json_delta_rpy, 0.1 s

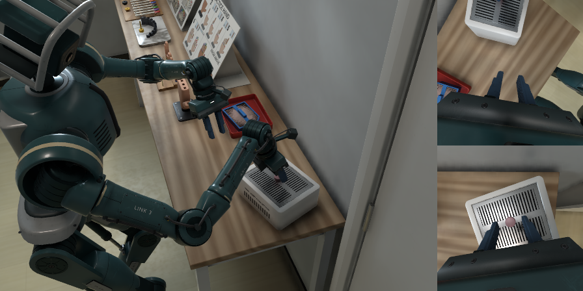R 589 -65 125, 34 13 -93, 36 -93 0, 49. L 438 97 175, 15 -30 -94, -90 -44 0, 30. Base. Camera 296 -940 1095, 10 72 -68, 98 -18 -5

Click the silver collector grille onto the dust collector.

{"right": {"position": {"x": -10.1, "y": -2.9, "z": 17.0}, "grip": 0.56}}
